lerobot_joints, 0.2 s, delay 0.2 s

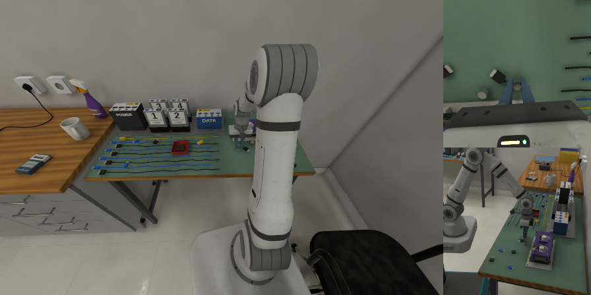R joints 11 22 114 0 44 -1, 522 -93 24, 0 0 -100, 18 98 0, 17. Torso joints 408. Camera 2 131 590, 67 -17 -72, -24 -97 0
{"j1.pos": 11.4, "j2.pos": 21.9, "j3.pos": 113.7, "j4.pos": -0.1, "j5.pos": 44.2, "j6.pos": -0.6, "grip.pos": 16, "t1.pos": 408.3}

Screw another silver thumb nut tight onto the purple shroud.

{"j1.pos": 11.4, "j2.pos": 17.2, "j3.pos": 109.7, "j4.pos": 0.0, "j5.pos": 52.9, "j6.pos": -30.0, "grip.pos": 0, "t1.pos": 408.4}
